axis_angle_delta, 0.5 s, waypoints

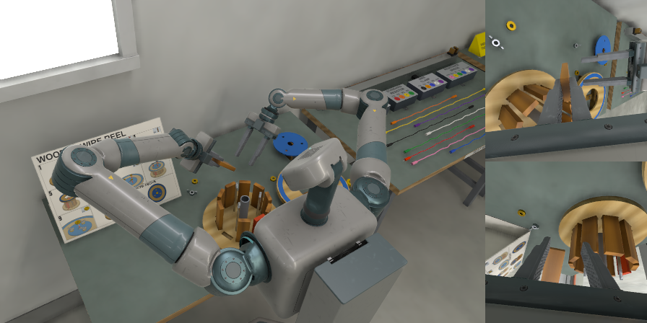R 557 -146 1017, -16 60 -78, -95 -30 -4, 58. L 540 -15 1076, 18 -66 -73, 20 -71 68, 14. Base. Camera -363 559 2115, 57 -43 -69, -54 -84 8

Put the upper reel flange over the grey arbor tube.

right position: -7.6 -14.6 -5.9; rotation: -0.82 -0.38 0.42 37.1; gripper: 10.4
left position: -11.6 3.9 7.9; rotation: 0.95 0.30 0.10 31.0; gripper: 0.0
base: 0.0 0.0 0.0
